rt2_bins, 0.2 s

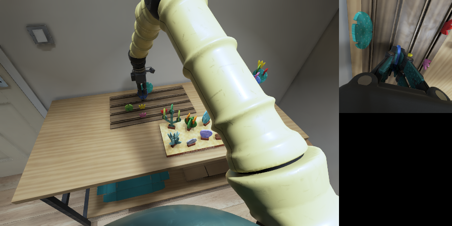R 909 -133 95, 1 0 -100, -99 13 -1, 4. Base. Camera 127 -27 702, 66 -23 -71, -33 -94 0

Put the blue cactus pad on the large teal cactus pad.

0 103 108 143 128 128 109 255 128 128 128
